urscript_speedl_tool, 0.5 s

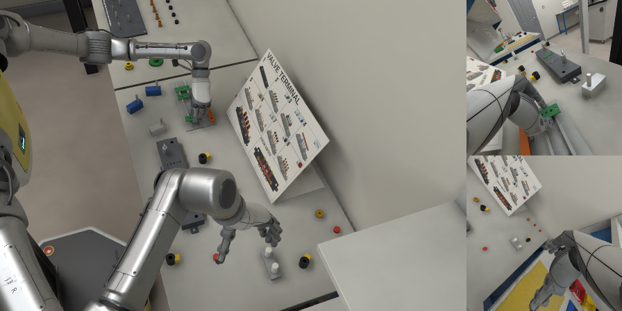R 39 852 399, -8 95 -30, 83 23 50, 104, tips 9 -10 133, 25 112 135, 6 113 135, -11 113 131. L -117 1191 1058, -19 98 -8, -26 3 97, 8, tips 16 -33 134, 17 -68 135, 7 -48 73, -11 -44 64. Base. Camera 1221, 2 80 60, 100 -2 0

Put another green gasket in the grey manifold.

speedl(in_tool([0.000, 0.000, 0.000, 0.00, 0.00, 0.00]), a=5) # right
rq_move(0) # right
set_thumb([0.000, 0.000, 0.000]) # right
set_index([0.000, 0.000, 0.000]) # right
set_middle([0.000, 0.000, 0.000]) # right
set_ring([0.000, 0.000, 0.000]) # right
speedl(in_tool([0.008, -0.008, -0.024, 0.00, 0.00, 0.00]), a=5) # left
rq_move(255) # left
set_thumb([-0.001, 0.007, 0.002]) # left
set_index([0.000, -0.004, 0.002]) # left
set_middle([0.000, -0.002, -0.007]) # left
set_ring([0.000, -0.002, -0.006]) # left
set_base([0.000, 0.000, 0.000])
